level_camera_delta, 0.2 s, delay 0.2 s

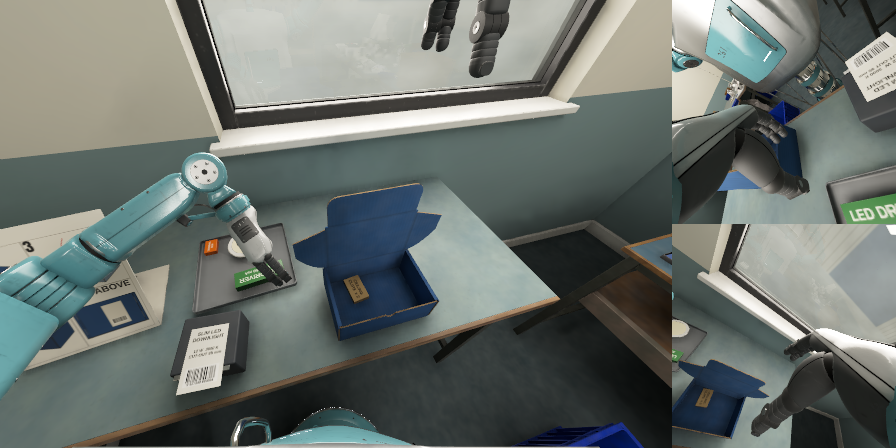R 108 34 260, 0 100 0, 0 0 100, 96, tips 15 -12 123, 21 106 124, 4 106 125. L -141 419 275, 19 97 13, -62 2 78, 71, tips 15 -4 124, 22 -90 125, 4 -90 125. Base. Head 0 46. Camera 577, 0 72 69, 100 0 0

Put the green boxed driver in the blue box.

R500500500 L437550549502530499501t500500500i500500500m500500500
